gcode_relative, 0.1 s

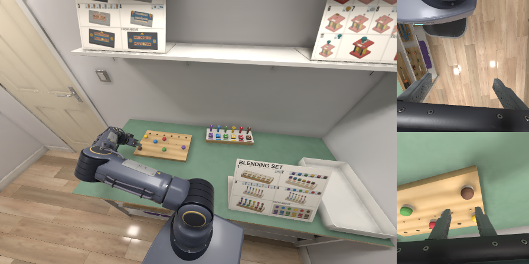R 608 -434 908, 3 -47 -88, 100 7 0, 42. L 279 210 1109, 0 0 -100, 0 100 0, 110. Base. Head -67 46. Camera 4 -74 1606, 27 -64 -72, -92 -39 0

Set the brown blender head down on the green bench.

T1 G91 G1 X2.5 Y2.2 Z-8.4
